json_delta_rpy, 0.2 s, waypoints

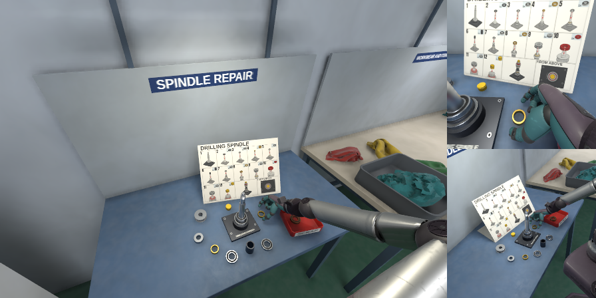R 560 18 27, -11 57 -82, 98 18 0, 38, tips 15 10 125, 15 83 126, 6 43 74, -10 40 66, -21 39 59. Base. Camera 30 160 765, 81 7 -58, 8 -100 0

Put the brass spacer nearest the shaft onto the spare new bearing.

{"arm": {"position": {"x": 0.7, "y": 0.7, "z": -11.6}, "grip": 0.34, "thumb": {"thumb_x": 0.0, "thumb_y": 4.0, "thumb_z": 0.0}, "index": {"index_x": 0.0, "index_y": -4.0, "index_z": 0.0}, "middle": {"middle_x": 0.0, "middle_y": 0.5, "middle_z": 0.2}, "ring": {"ring_x": -0.1, "ring_y": 0.1, "ring_z": -0.5}, "little": {"little_x": 0.3, "little_y": 0.0, "little_z": 0.2}}, "base": {"forward": -0.1, "left": 0.0, "turn_left": 0.0}}
